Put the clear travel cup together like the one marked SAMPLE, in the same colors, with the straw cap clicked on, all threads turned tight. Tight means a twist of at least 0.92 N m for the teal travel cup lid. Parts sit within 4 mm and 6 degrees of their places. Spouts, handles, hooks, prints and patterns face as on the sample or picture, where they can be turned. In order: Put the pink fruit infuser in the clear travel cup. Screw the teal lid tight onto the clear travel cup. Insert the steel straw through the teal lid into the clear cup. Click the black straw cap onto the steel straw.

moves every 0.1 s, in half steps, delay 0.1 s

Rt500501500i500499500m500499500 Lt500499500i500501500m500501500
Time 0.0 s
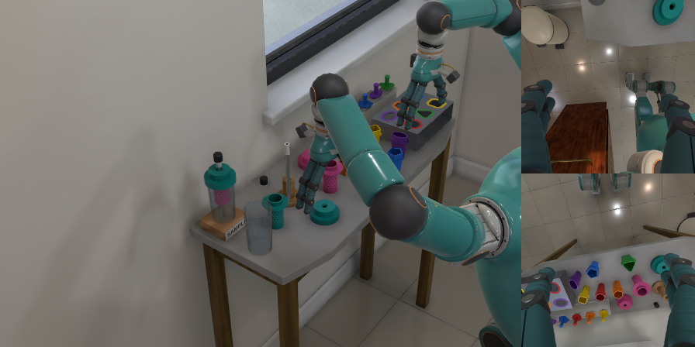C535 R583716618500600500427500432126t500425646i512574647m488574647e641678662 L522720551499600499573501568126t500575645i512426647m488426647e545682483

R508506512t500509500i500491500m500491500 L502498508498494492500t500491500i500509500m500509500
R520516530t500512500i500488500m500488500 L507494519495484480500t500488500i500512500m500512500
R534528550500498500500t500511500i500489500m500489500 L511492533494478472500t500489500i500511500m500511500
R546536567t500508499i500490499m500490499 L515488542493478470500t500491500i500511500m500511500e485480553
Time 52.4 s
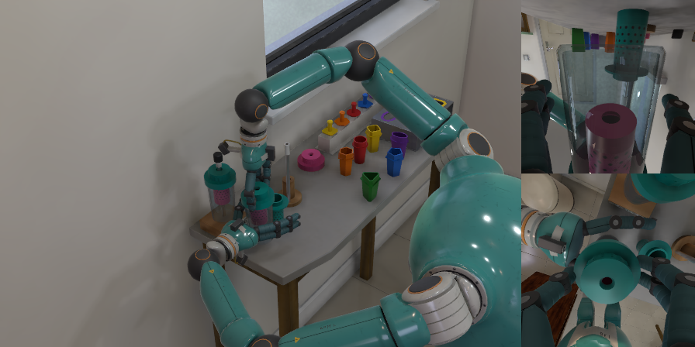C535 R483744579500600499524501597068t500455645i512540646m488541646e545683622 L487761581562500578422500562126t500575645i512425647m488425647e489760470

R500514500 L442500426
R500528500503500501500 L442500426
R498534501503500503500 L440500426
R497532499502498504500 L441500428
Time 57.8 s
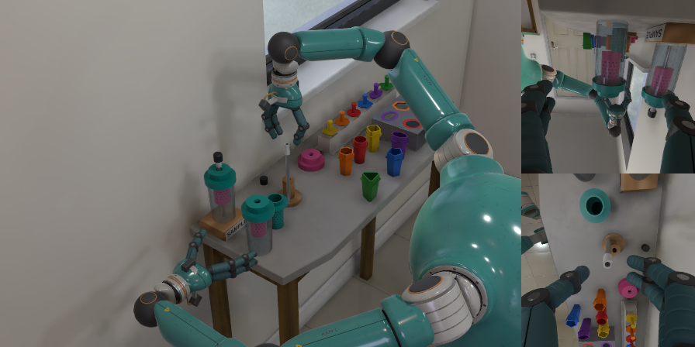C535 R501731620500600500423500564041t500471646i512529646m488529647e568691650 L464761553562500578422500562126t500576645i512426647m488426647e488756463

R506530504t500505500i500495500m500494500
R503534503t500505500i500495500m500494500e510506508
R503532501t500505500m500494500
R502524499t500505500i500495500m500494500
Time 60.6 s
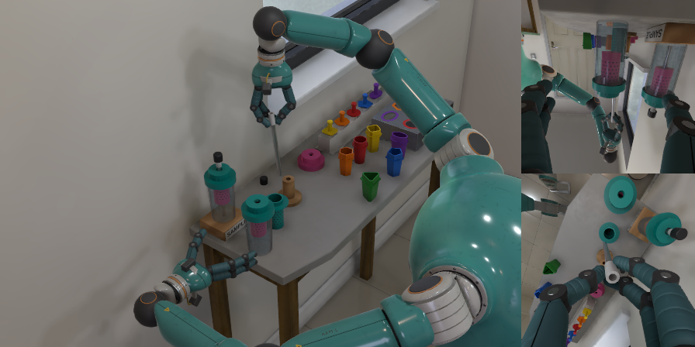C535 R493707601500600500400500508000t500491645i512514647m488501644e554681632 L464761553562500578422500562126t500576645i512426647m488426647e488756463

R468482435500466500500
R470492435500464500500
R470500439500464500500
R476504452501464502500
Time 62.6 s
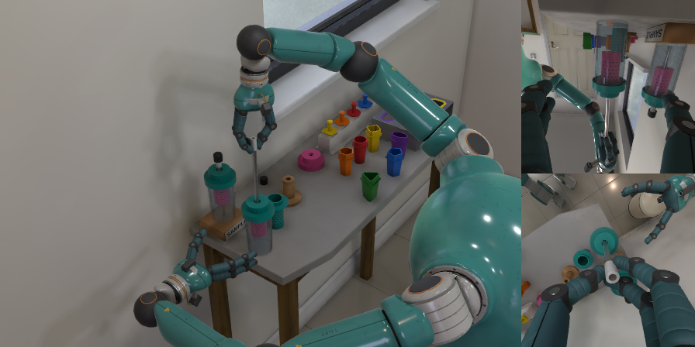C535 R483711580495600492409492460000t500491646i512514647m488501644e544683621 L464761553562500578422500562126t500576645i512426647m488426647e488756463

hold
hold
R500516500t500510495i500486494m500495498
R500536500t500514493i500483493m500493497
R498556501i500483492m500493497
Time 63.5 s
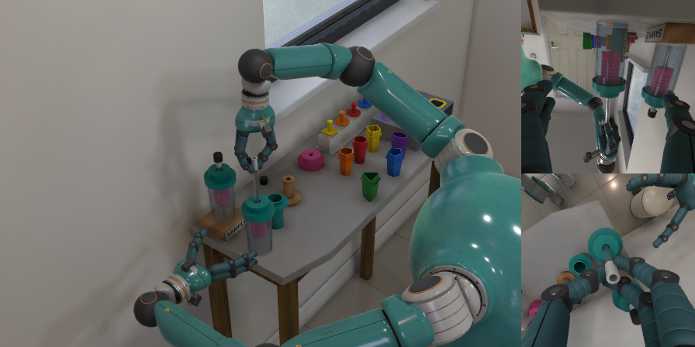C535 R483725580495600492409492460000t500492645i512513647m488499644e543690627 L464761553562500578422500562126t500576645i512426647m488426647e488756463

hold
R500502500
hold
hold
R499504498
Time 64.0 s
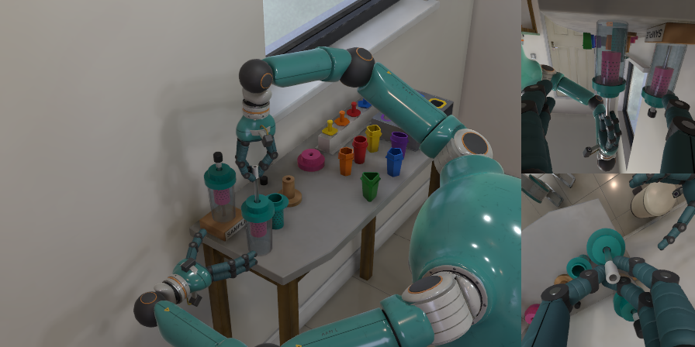C535 R483729580495600492409492460000t500492645i512513647m488499644e544691629 L464761553562500578422500562126t500576645i512426647m488426647e488756463

R499508498
R501516497
R500522500
R500532500
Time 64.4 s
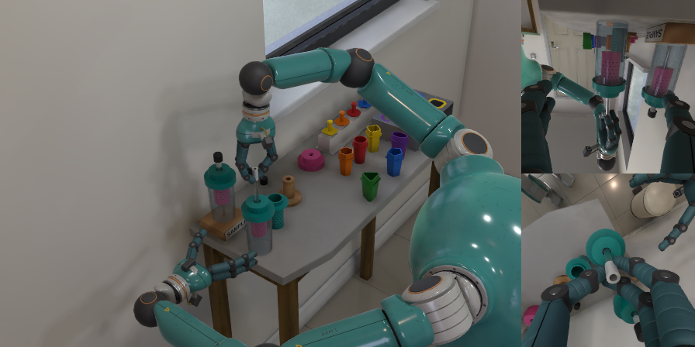C535 R483731580495600492409492460000t500492645i512513647m488499644e543691629 L464761553562500578422500562126t500576645i512426647m488426647e488756463

R500542500
R500544500
R498536501
R498520501
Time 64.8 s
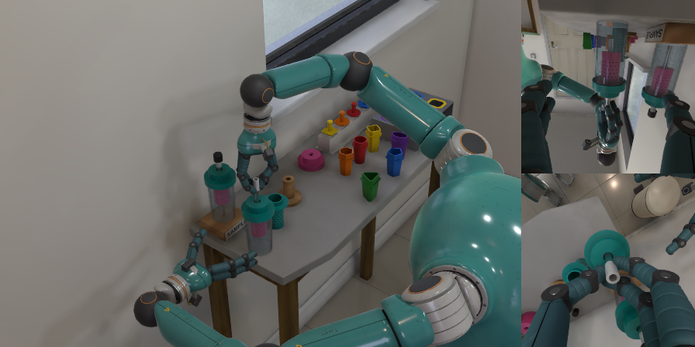C535 R483739580495600492409492460000t500492645i512513647m488499644e543695631 L464761553562500578422500562126t500576645i512426647m488426647e488756463

R500506500
hold
hold
R499504498
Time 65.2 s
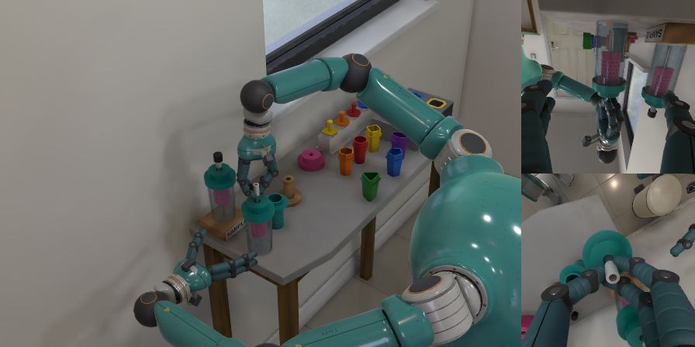C535 R483742580495600492409492460000t500492645i512513647m488499644e543696632 L464761553562500578422500562126t500576645i512426647m488426647e488756463

R501508497
R501516497
R500520500
hold
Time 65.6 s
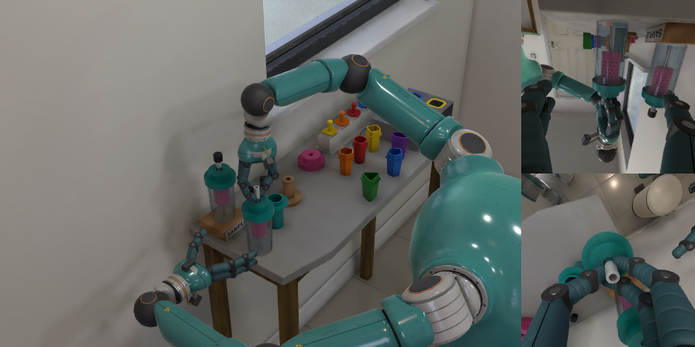C535 R483744579494599491409492460000t500492645i512513647m488499644e542697632 L464761553562500578422500562126t500576645i512426647m488426647e488756463

R500506500
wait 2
Rt500506497i500490496m500497498
R500504500t500501500i500499500m500499500
R500502500t500499500i500501500m500502500
R500500500t500498500i500503500m500503500
R500490500t500497500i500504500m500504500e505488497
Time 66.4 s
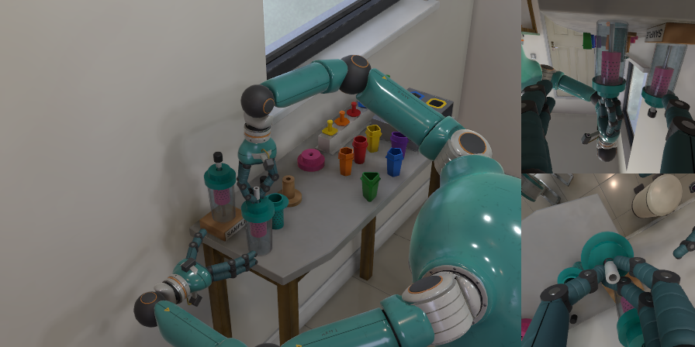C535 R483744579494599491409491460000t500490646i512515647m488499644e542697633 L464761553562500578422500562126t500576645i512426647m488426647e488756463

R500476500t500492500i500508500m500513502
R500456500t500482500i500515500m500523503
R503446505t500482500i500515500m500525502
R504454533503496503500i500509500
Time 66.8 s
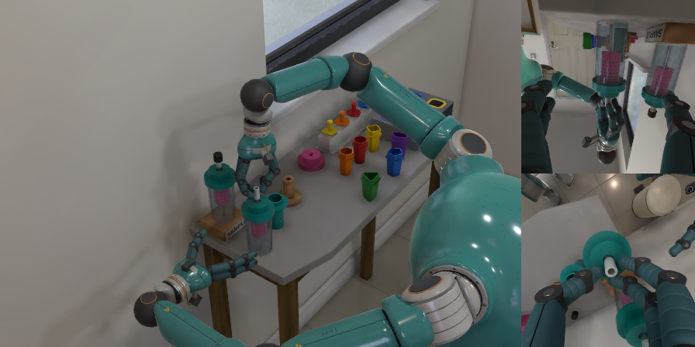C535 R483738580495599492409492460024t500479646i512525647m488515646e543693631 L464761553562500578422500562126t500576645i512426647m488426647e488756463

R504468566508490503500i500502500
R506478590511488504500m500505501
R506484600511488504500e537496538
R506502600511488504500m500502500e538502540
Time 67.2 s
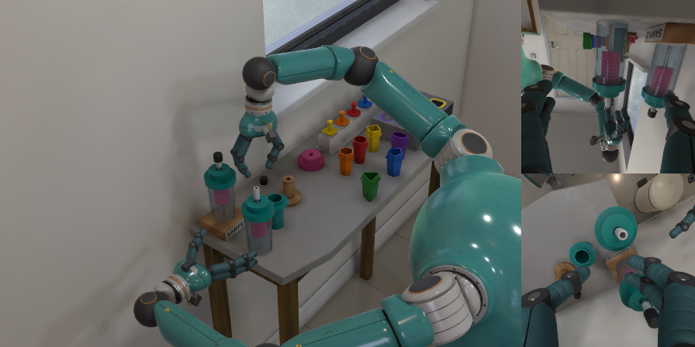C535 R484731592493600496411492454043t500469645i512530647m488528646e547693635 L464761553562500578422500562126t500576645i512426647m488426647e488756463

R506524594511488504500e534514541
R506552585511488504500e531526543
R505568577511488504500e531532543
R505576573510488502500e529534539
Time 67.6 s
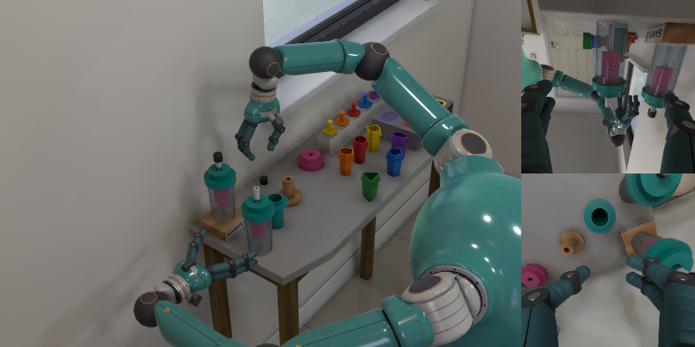C535 R485736613490599503416493446044t500469645i512530647m488530646e556696645 L464761553562500578422500562126t500576645i512426647m488426647e488756463

R505580568510490502500e529532535
R504584566511490504500
R503582565511488504500
R505582564511488504500
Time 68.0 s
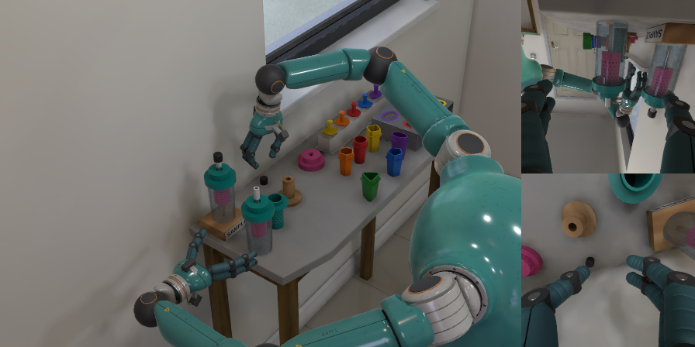C535 R486754628487599509421496438044t500469645i512530647m488530646e562703653 L464761553562500578422500562126t500576645i512426647m488426647e488756463

R505580559511488504500
R503568549511488504500
R501552537511490504500
R503530521e509502505
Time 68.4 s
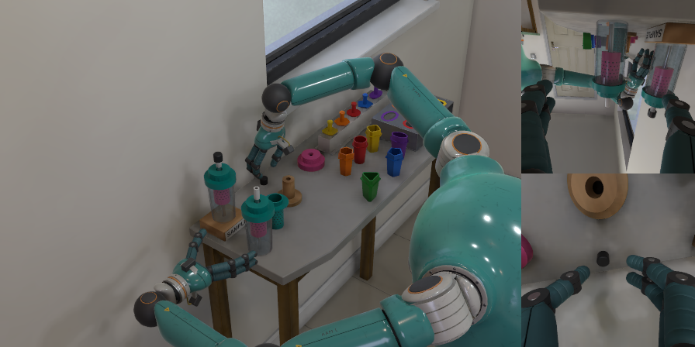C535 R487770641484597515428499431044t500469645i512530647m488530646e567710658 L464761553562500578422500562126t500576645i512426647m488426647e488756463

R501510506503498501500e503498501
Re500500500
hold
R500502500t500504500i500495500m500496500
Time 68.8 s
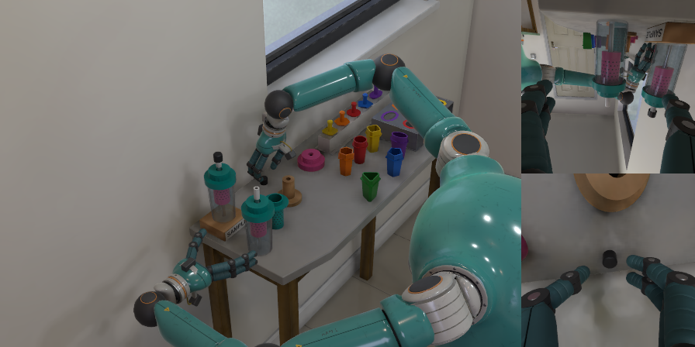C535 R487774644482597518430500429044t500469645i512530647m488530646e568711658 L464761553562500578422500562126t500576645i512426647m488426647e488756463

R496514502t500505500i500494500
R495526504t500505500m500495500
R494528507t500504500i500496500m500496500
R495522504t500504499i500496499
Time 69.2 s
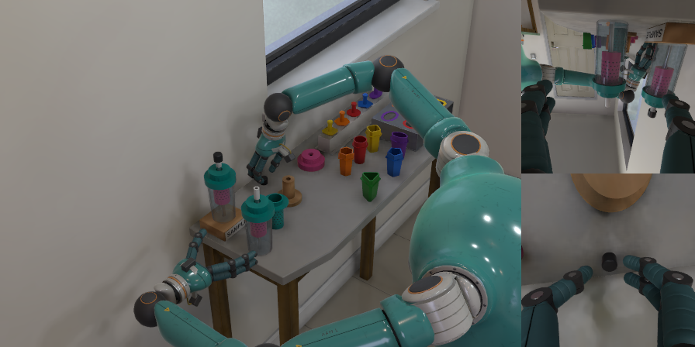C535 R487777644482597518430500429035t500473645i512525647m488526646e567712658 L464761553562500578422500562126t500576645i512426647m488426647e488756463

R497518503t500501500i500499500m500498500
R497512503
R498506501
Ri500501500
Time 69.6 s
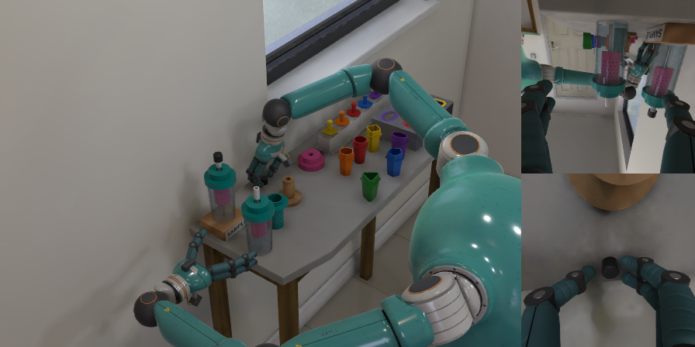C535 R486781645482597518430500429030t500476645i512522646m488524646e566714658 L464761553562500578422500562126t500576645i512426647m488426647e488756463

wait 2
Rt500505500i500496500m500492500
R500500500m500491500
Rt500505500m500496500
Rt500505500i500496500m500495500
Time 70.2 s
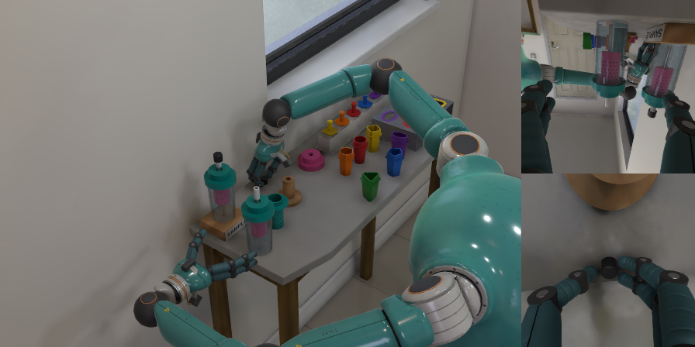C535 R486781645482597518430500429022t500479645i512520646m488517646e566714658 L464761553562500578422500562126t500576645i512426647m488426647e488756463

Rt500505500i500496500
Rm500497500
Rt500504498m500497499
Rt500514494i500490496m500490496
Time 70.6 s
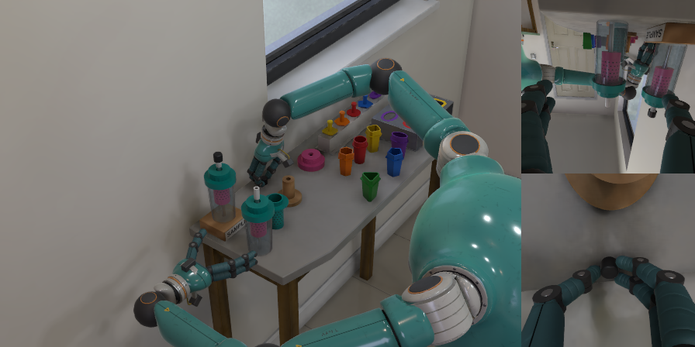C535 R486781645482597518430500429015t500483646i512517646m488515646e566714658 L464761553562500578422500562126t500576645i512426647m488426647e488756463

R502496499t500521489i500484493m500484493
R506476495t500518492m500486494
R511450491
R518426481e517466499
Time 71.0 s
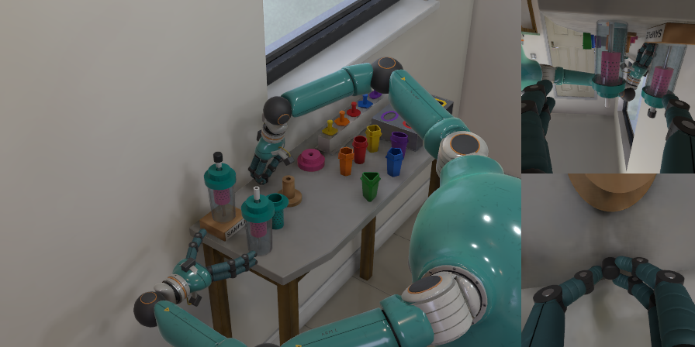C535 R487777644482597518430500429011t500486644i512516646m488512645e567713658 L464761553562500578422500562126t500576645i512426647m488426647e488756463

R525410473
R528402470
R529404471
R529402471
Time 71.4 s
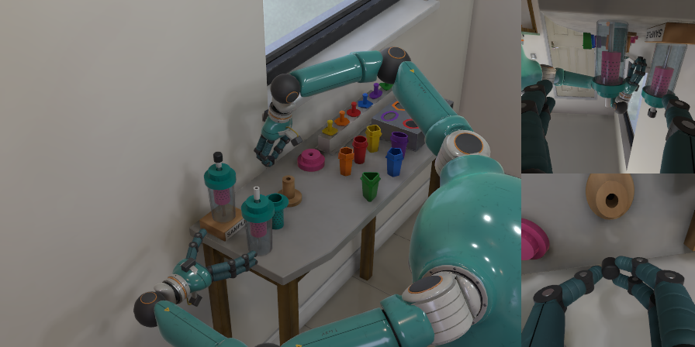C535 R492758638482597518430500429011t500486644i512516646m488512645e571706658 L464761553562500578422500562126t500576645i512426647m488426647e488756463

R528402470e508462488
R528404465e507460486
R527406463
R526408457499498498500
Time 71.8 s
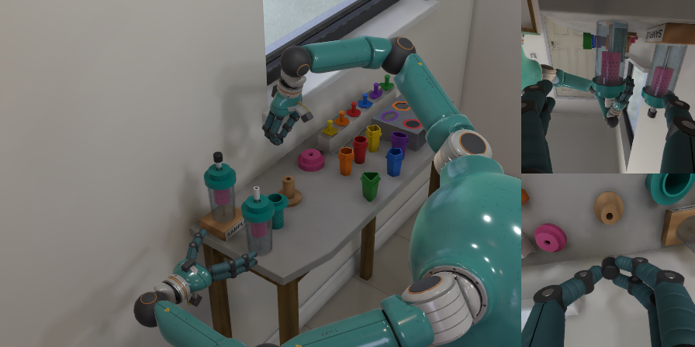C535 R498737631482597518429500429011t500486644i512516646m488512645e573698656 L464761553562500578422500562126t500576645i512426647m488426647e488756463

R521416446
R511442429
R498470413e463468462
R477496407e451474454
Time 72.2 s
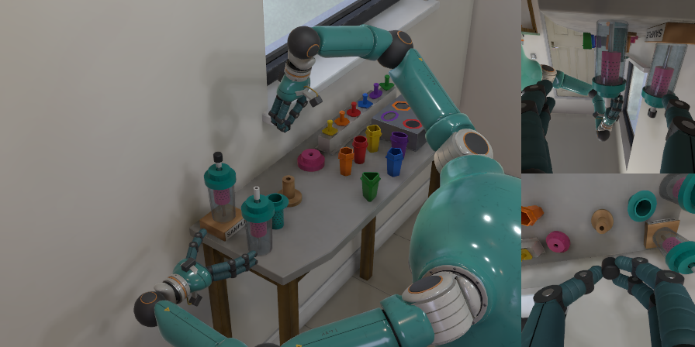C535 R502721618482597518430500429011t500486644i512516646m488512645e569691651 L464761553562500578422500562126t500576645i512426647m488426647e488756463

R463516405e439484449
R454526409e434494447
R452528410e436494441
R451528412
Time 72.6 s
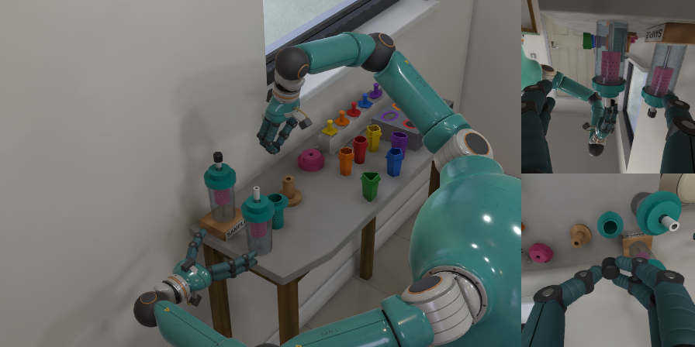C535 R493724598483597518430500429011t500486644i512516646m488512645e557687640 L464761553562500578422500562126t500576645i512426647m488426647e488756463

R450528415
R457524430
R469520446
R482510471
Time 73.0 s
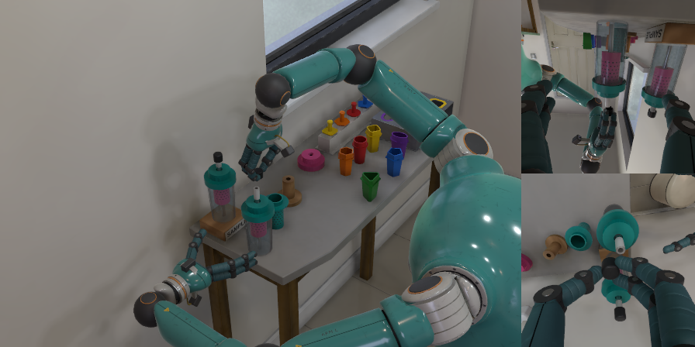C535 R483731580483597518430501429011t500486644i512516646m488512645e542688624 L464761553562500578422500562126t500576645i512426647m488426647e488756463

hold
hold
hold
hold
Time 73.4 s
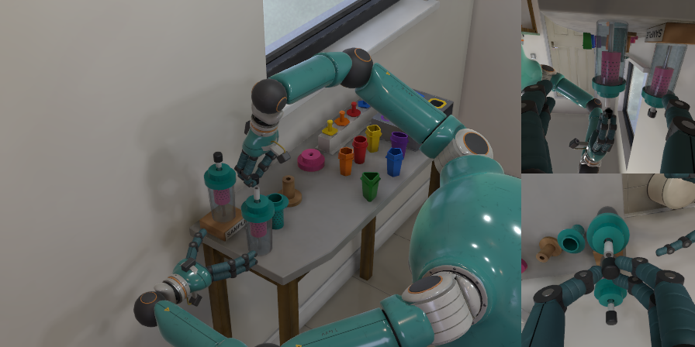C535 R482731579482597518430500429011t500486644i512516646m488512645e542688623 L464761553562500578422500562126t500576645i512426647m488426647e488756463

R504506500497500499500
R506510499495500498500
R504514500493500499500
R501516502493500499500
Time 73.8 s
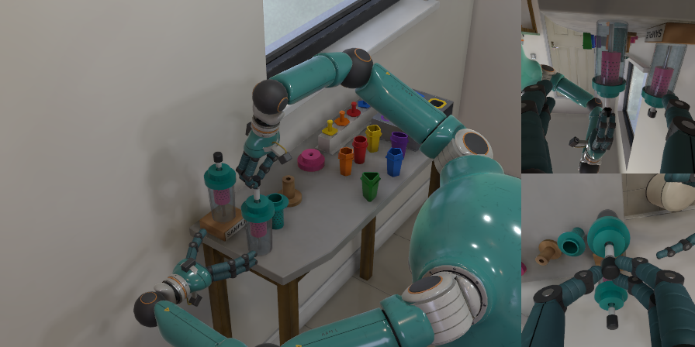C535 R483732578483597515430499429011t500486644i512516646m488512645e542689624 L464761553562500578422500562126t500576645i512426647m488426647e488756463

R498518501495500498500
R500520500
R500520500e501500502
R500516500e503498501
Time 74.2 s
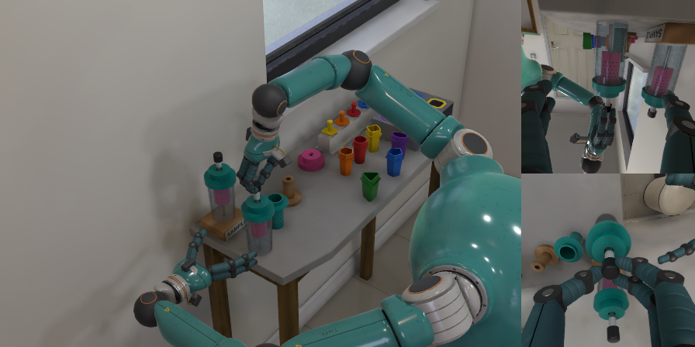C535 R483737579484598512430497429011t500486644i512516646m488512645e542691627 L464761553562500578422500562126t500576645i512426647m488426647e488756463

hold
hold
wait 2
R501508502t500516493i500484494m500488496
R499512503
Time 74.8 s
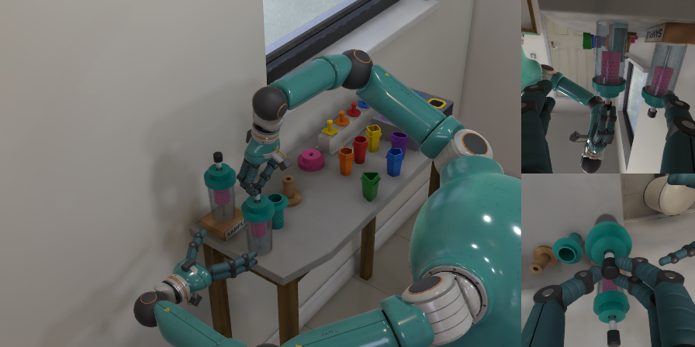C535 R483738579484598512430497429011t500486644i512516645m488512645e542691627 L464761553562500578422500562126t500576645i512426647m488426647e488756463

R499516503
R499518503
hold
hold
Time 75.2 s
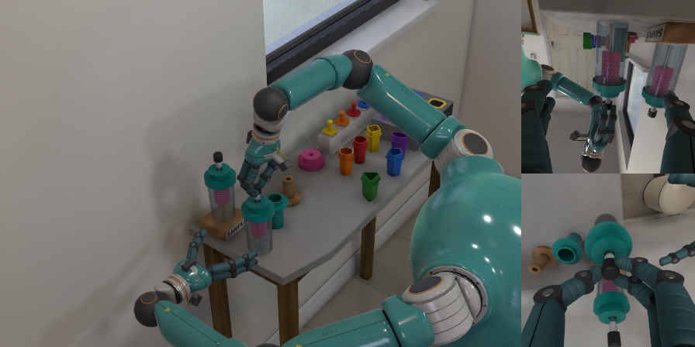C535 R483738579483598512430496429011t500486644i512516645m488512645e542691627 L464761553562500578422500562126t500576645i512426647m488426647e488756463

R498510501t500515494m500489496
R498504501
R500500500
R500496500
R500496500i500486495
